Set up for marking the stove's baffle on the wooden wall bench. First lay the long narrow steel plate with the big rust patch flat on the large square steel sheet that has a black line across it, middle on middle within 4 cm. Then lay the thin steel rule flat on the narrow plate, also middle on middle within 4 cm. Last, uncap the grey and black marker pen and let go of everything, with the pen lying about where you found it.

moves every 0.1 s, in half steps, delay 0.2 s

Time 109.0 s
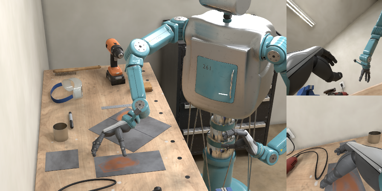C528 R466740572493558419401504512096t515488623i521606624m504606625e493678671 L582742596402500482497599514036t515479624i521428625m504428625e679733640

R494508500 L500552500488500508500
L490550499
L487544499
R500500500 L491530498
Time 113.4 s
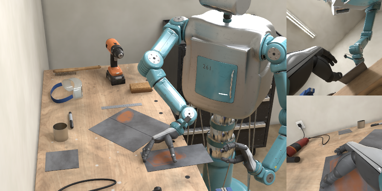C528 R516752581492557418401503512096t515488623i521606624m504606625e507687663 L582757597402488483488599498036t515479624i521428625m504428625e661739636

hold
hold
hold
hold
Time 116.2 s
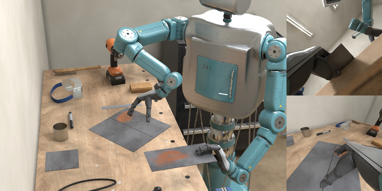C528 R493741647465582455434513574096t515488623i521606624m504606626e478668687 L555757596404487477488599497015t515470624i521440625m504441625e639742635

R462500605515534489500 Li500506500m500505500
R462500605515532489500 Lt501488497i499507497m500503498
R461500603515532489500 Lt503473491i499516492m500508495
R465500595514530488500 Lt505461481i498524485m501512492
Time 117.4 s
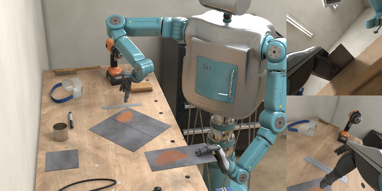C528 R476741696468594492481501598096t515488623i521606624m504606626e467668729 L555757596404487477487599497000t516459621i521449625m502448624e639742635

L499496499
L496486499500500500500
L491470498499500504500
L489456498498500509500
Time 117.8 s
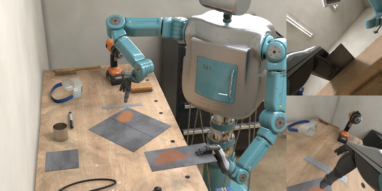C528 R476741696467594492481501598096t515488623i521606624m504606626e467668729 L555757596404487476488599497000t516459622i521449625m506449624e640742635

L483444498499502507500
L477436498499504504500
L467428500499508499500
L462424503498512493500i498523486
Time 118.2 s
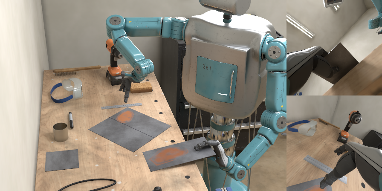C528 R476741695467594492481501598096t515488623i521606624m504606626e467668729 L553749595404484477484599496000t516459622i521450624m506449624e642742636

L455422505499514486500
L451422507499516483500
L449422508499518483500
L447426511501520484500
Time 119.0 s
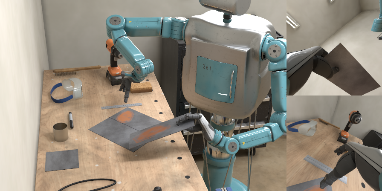C528 R476741695467594492481501598096t515488623i521606624m504606626e467668729 L533721599400505498505600498000t515460622i521451624m506449625e647737623

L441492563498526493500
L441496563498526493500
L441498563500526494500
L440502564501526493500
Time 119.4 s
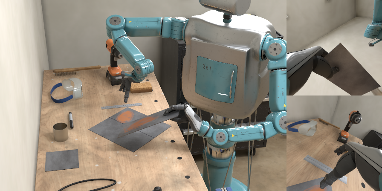C528 R476741695467594492481501598096t515488623i521606624m504606626e467668729 L521718610402513515512599496000t516460622i521451624m506449625e639733616

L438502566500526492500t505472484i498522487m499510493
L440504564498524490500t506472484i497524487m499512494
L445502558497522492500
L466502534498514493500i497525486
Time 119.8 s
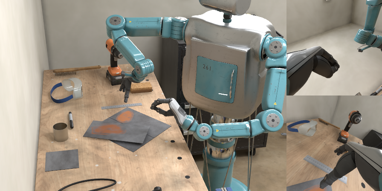C528 R476741695467594492481501598096t515488623i521606624m504606626e467668729 L509718624407518533516598493000t514454620i521452623m506452623e626729613

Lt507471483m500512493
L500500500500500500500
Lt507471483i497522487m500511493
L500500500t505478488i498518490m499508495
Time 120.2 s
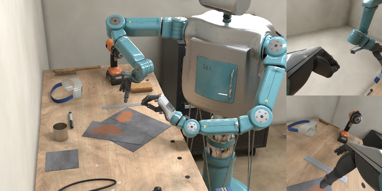C528 R476742695467594492481501598096t515488623i521606624m504606626e467668729 L501718633412522543520597490000t513454620i521453624m505452624e617725612

L500500500t503484491i499514493m499506496
R498500493500496500500 L504498496500498497500t503490494i500508496m499501498
R496498486500492500500 L508498488500494494500t502506500i502492501m500492501
R490498472499486501500 L517496475500488492500t501520502i503480503m500480503
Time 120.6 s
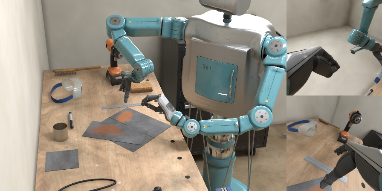C528 R476741695467594492481501598096t515488623i521606624m504606626e467668729 L501718633412522543519598490000t512454620i520453624m502452624e617725612

R485496457497478503500 L526494465499482486500t500524503i502478503m500479503
R483496441497470503500 L534492453499478480500t500519503i501482502
R478496432499464501500 L540490444502474477500i499492500m501493500
R476496428496462502500 L541490440500470476500t501502501m501498499
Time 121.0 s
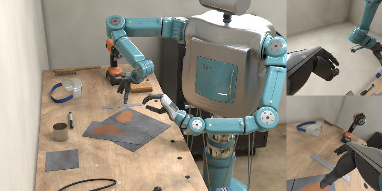C528 R474741690468594488471502596096t515488623i521606624m504606626e467668726 L504717628411528535527596491018t513469622i523437627m502436626e623725610

R475494426496460502500 L541490440499470475500i498500499m501500499
R476494428497460503500 L541488440499470475500t501499501
R475494426497460503500e504484474 L539490441500470476500
R476496425496460502500 L536492449500474479500i500501500
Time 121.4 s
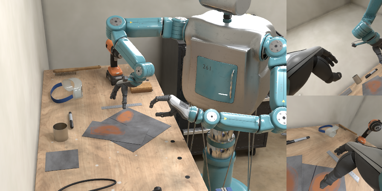C528 R469740674471593478446503584096t515488623i521606624m504606626e467666719 L513716615412544517544590498033t514478623i522429627m503430626e637722603

R475494426494462503500 L529492459499480483500t501499501i499501500m501501500
R476496428494462503500 L517496472499486489500i499501499
R475496426496462502500 L509498484500492494500
R475494426497460503500 L504498493
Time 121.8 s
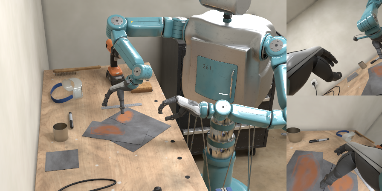C528 R465739658477592469425503566096t515488623i521606624m504606626e468664714 L521714604418557501557582508032t514477624i522430626m504430626e645716598

R475494426497460503500
R475494426496462502500
R475496426496462502500e505494483
R475500429496464502500
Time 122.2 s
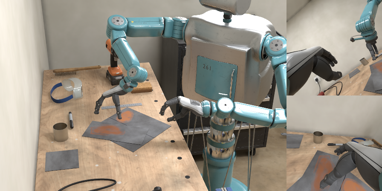C528 R460738642486591462409503542096t515488623i521606624m504606626e469663711 L522714601419559498559580510030t515476625i521431625m504431626e646715598

R474508436496468502500
R475520448496478502500
R474530457497486500500
R480534468
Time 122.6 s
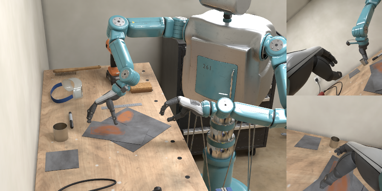C528 R455738627495590458401502517096t515488623i521606624m504606626e470663707 L522714601419559498559580510030t515476625i521431625m504431626e646715598

R483532480
R491520489499500501500 L500500500
R496510496
hold
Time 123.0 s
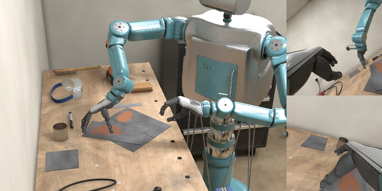C528 R451744620498590457401503510096t515488623i521606624m504606626e471667702 L522714601419559498559580510030t515476625i521431625m504431626e646715598

hold
hold
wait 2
R500508500
R500518500
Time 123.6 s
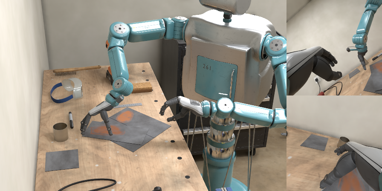C528 R450746619497590456401502510096t515488623i521606624m504606626e471668701 L522714601419559498559580510030t515476625i521431625m504431626e646715598

R500526500
R499526501
R499520501
R500512500
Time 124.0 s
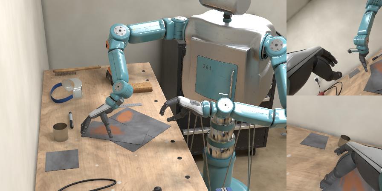C528 R450750619497590456401502510096t515488623i521606624m504606626e472670701 L522714601419559498559580510030t515476625i521431625m504431626e646715598

hold
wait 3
R500502500
R501502501
R504502504
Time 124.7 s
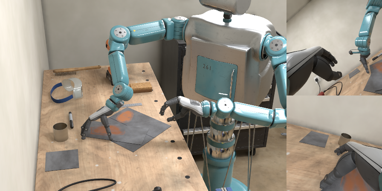C528 R450752619497590456401502510096t515488623i521606624m504606626e472672700 L522714601419559498559580510030t515476625i521431625m504431626e646715598

R508500510
R514502518
R520502523
R524502524
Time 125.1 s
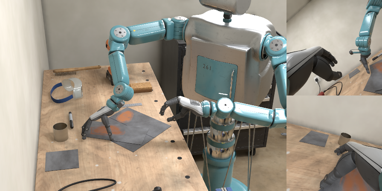C528 R451752620497590456401502510096t515488623i521606624m504606626e472672701 L522714601419559498559580510030t515476625i521431625m504431626e646715598

R525502526
R526504528
R524502527m498497500
R522502523
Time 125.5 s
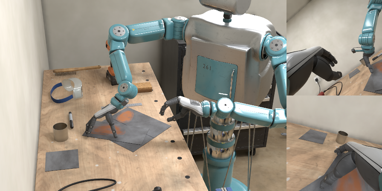C528 R455752625497590456401501510096t515488623i521606624m505608625e470671704 L522714601419559498559580510030t515476625i521431625m504431626e646715598

R516502515m498496500
R509502508
R504502504m498496501
hold
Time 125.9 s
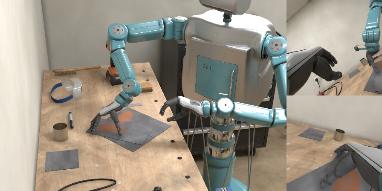C528 R460752630497590456401501510096t515488623i521606624m505608625e469671707 L522714601419559498559580510030t515476625i521431625m504431626e646715598

Rm498496501
Rm497495501
R500502500500500497500
hold
Rm498495501
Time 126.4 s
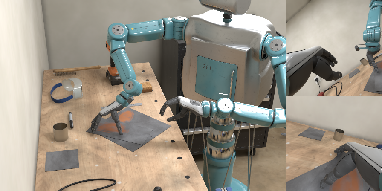C528 R460752630497590456400501510096t515488623i521606624m505608625e469671708 L522714601419559498559580510030t515476625i521431625m504431626e646715598

Rm498494501
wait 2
R503502503m498495502
R504500504
R509500508
R511502512m498495501
R516502518
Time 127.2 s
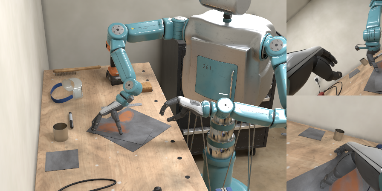C528 R460752631497590456400501510096t515488623i521606624m504606626e469671708 L522714601419559498559580510030t515476625i521431625m504431626e646715598

R518502522
R521504527m497495500
R526504531
R529504534m496492500
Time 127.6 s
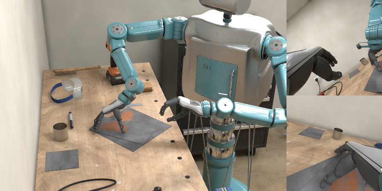C528 R463752634497590456400502509096t515488623i521606624m505608626e469671710 L522714601419559498559580510030t515476625i521431625m504431626e646715598

R527504535
R527502533m496489501
R526502528
R521502524m495488501
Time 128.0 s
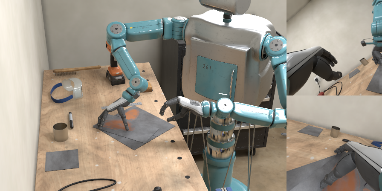C528 R467752640497590456400501509096t515488623i521606624m505610625e468672714 L522714601419559498559580510030t515476625i521431625m504431626e646715598

R516504518
R511504512m496488501
Rm496488501
hold
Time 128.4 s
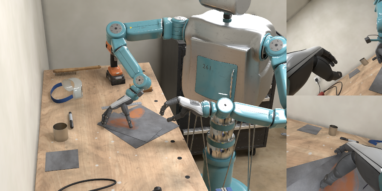C528 R471752644497590456400501509096t515488623i521606624m504609625e468672717 L522714601419559498559580510030t515476625i521431625m504431626e646715598

Rm497488501
hold
Rm498490502
hold
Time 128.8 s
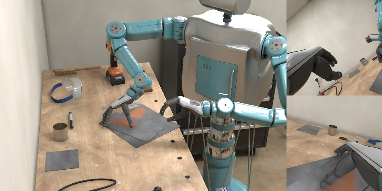C528 R471752645497590456400501509096t515488623i521606624m503606625e468672717 L522714601419559498559580510030t515476625i521431625m504431626e646715598

hold
Rm499493502
Rm499494501
Rm499496501
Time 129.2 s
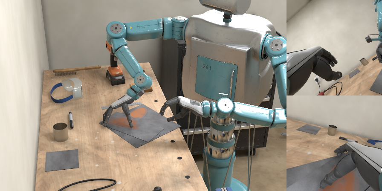C528 R471752645496590456400501510096t515488623i521606624m503603625e468672717 L522714601419559498559580510030t515476625i521431625m504431626e646715598

R503506500m499497501
Rm499498501
Rm499499501
Rm499500501
hold
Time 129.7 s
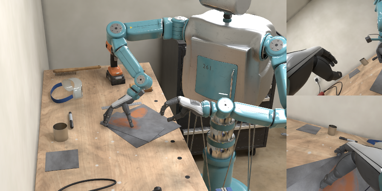C528 R472752645496590456400501510096t515488623i521606624m503602626e468672717 L522714601419559498559580510030t515476625i521431625m504431626e646715598

Rm499501500
R499502499m499502500
R501498496
R508492488m499503500
R519488479m500503499
R534490469m501502499
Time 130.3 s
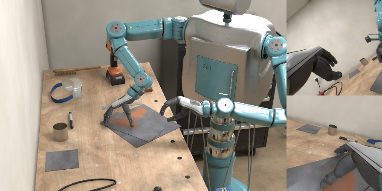C528 R472751644497590456401502510096t515488623i521606624m503604626e468672717 L522714601419559498559580510030t515476625i521431625m504431626e646715598

R546496461e511500443
R548502462e515502438
R542506468
R530508479
